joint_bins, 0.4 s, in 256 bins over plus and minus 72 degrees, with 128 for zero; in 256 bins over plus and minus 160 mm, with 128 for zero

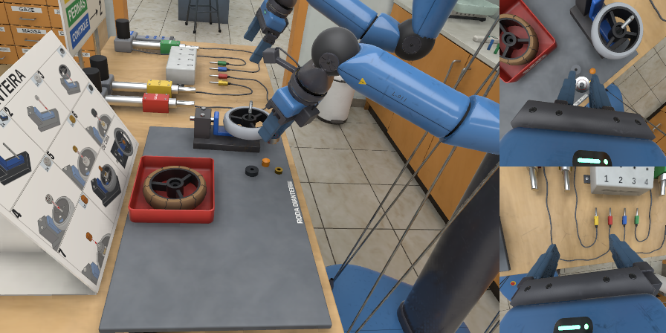R joints 29 1 112 0 -86 142, 473 -430 163, 40 -22 -89, 10 -96 28, 94. L joints -26 2 106 11 -82 156, 471 -20 133, 29 -36 -89, -77 -64 0, 28. Torso joints 830. Camera 617 651 532, -13 -80 -59, -99 9 10

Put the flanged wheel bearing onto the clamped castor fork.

128 128 128 128 128 128 255 114 146 114 125 125 133 0 128
